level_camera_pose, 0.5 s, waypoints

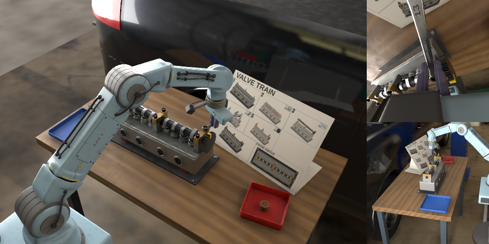R 104 839 1005, -3 100 8, 53 8 -85, 12. Base. Camera 1030, 0 64 77, 100 0 0
R526710501497600508553508415012 B500500500

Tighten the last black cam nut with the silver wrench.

R526708501498600508553508416000 B500500501
